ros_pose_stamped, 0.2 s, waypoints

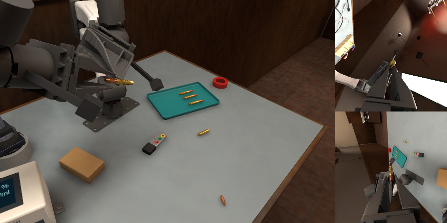R 292 114 307, -5 88 -48, 12 -47 -88, 19. L 286 144 294, 59 -79 14, 34 41 85, 9. Camera 584 -111 527, -46 64 -62, 79 62 5
right_pose: {position: {x: 0.2923, y: 0.1139, z: 0.3072}, orientation: {x: -0.857, y: -0.064, z: -0.010, w: 0.511}}
right_gripper: {position: 0.0194}
left_pose: {position: {x: 0.2864, y: 0.1437, z: 0.2939}, orientation: {x: 0.543, y: 0.366, z: 0.040, w: 0.755}}
left_gripper: {position: 0.0088}

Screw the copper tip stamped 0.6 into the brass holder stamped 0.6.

right_pose: {position: {x: 0.2925, y: 0.1128, z: 0.3057}, orientation: {x: -0.855, y: 0.002, z: 0.029, w: 0.517}}
right_gripper: {position: 0.0049}
left_pose: {position: {x: 0.2860, y: 0.1432, z: 0.2930}, orientation: {x: 0.544, y: 0.366, z: 0.038, w: 0.754}}
left_gripper: {position: 0.0042}
